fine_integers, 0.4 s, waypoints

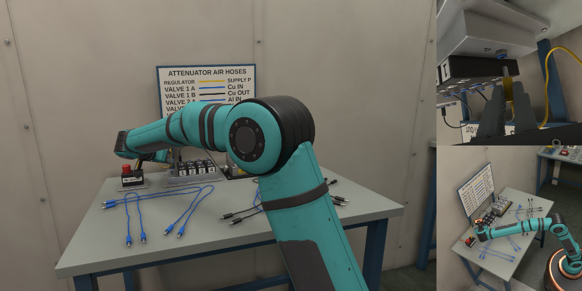R 902 233 91, 63 -59 -51, 69 73 0, 11. Camera -80 308 380, 93 -27 -24, -29 -96 -4
90206,23344,9074,7875,19830,-4555,1076

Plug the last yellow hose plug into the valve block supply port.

90140,23205,8686,7877,19839,-4565,0
